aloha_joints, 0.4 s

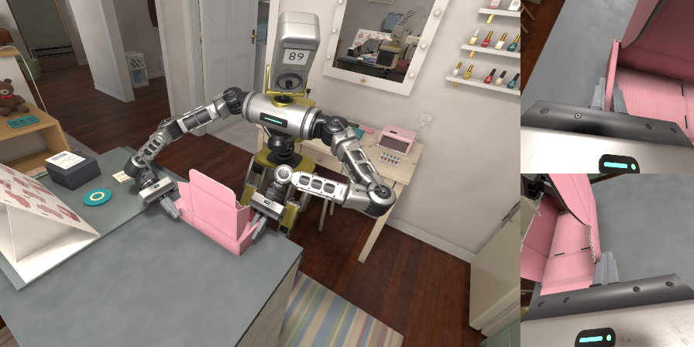R joints 58 41 -57 75 -62 66 -69, 538 -112 36, 8 86 -51, 100 -9 0, 0. L joints 67 49 -81 130 -154 80 78, 470 142 38, 74 -6 -66, -8 -100 0, 9. Torso joints 373. Base. Camera 941 389 670, -71 -36 -60, -50 86 7
[1.171, 0.860, -1.414, 2.274, -2.683, 1.405, 1.353, 0.08, 1.015, 0.711, -0.989, 1.316, -1.088, 1.144, -1.200, 0.00, 0.373, 0.000, 0.000, 0.000]

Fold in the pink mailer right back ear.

[1.167, 0.863, -1.417, 2.273, -2.689, 1.400, 1.353, 0.00, 0.950, 0.852, -1.057, 1.723, -1.274, 0.857, -0.839, 0.00, 0.373, 0.000, 0.000, 0.000]
